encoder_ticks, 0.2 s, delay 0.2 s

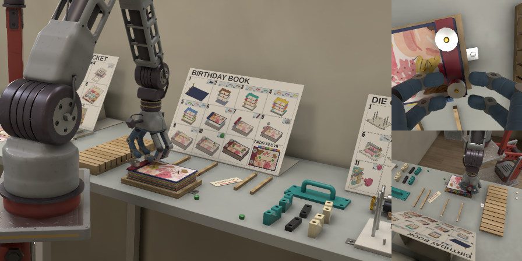R joints -54 32 122 0 26 -77, 555 373 50, 0 0 -100, -66 76 0, 31, tips 18 -24 131, 18 24 130, -18 23 130, -18 -23 130. Torso joints 403. Base. Camera 376 -1099 557, 20 94 -27, 98 -19 6
1433,2411,3435,2049,2343,1172,31,18,-24,131,18,24,130,-18,23,130,-18,-23,130,403,0,0,2048

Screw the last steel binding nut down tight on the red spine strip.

1427,2415,3428,2044,2347,554,31,19,-24,132,18,24,130,-18,23,131,-18,-24,130,403,0,0,2048
